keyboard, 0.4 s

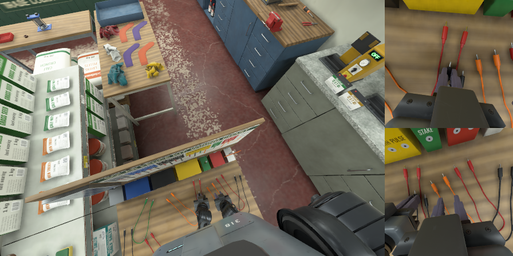R 176 976 -108, -10 93 34, 96 0 28, 26. L 53 1042 -127, -6 93 36, 98 -1 19, 11. Base. Camera 1061, 0 93 36, 100 0 0

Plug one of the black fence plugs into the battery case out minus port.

R> a14 s5 L> a23 r35 s8 x11
